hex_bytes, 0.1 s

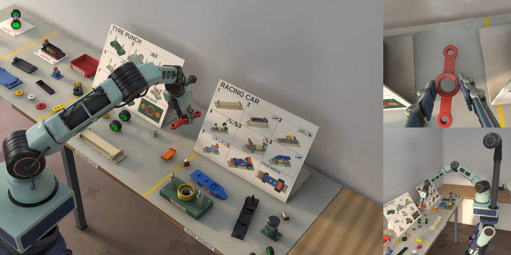R 0 1326 1538, 18 94 29, 85 0 -52, 43. Base. Camera 1414, 1 67 74, 100 -2 0

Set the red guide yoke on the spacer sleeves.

74E82371E7CD7F38D3C3C800800800
